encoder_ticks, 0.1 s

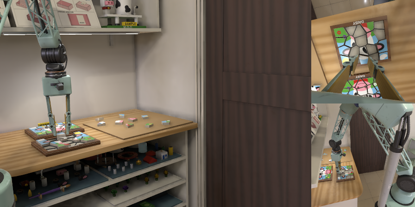R joints -46 34 118 0 28 -24, 493 476 57, 0 0 -100, -94 35 0, 40. Torso joints 7. Base. Camera -63 -883 425, 62 76 -18, 77 -64 -3
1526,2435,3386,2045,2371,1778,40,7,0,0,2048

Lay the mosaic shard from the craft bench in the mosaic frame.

1526,2442,3390,2045,2359,1779,30,7,0,0,2048
